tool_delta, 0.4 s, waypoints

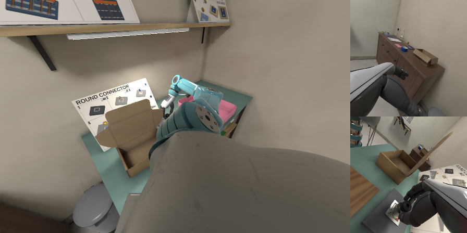R -50 480 598, -1 100 0, -80 0 -61, 31, tips 15 24 124, 24 70 125, 7 70 125. L -350 417 -253, -31 52 79, 90 -11 43, 96, tips 15 12 123, 21 -106 124, 4 -106 125. Base. Head -86 39. Camera 563, 0 63 77, 100 0 0

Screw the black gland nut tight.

R500500499500501419499t500500500i500500500m500500500 L500500500 B500500500 E501500
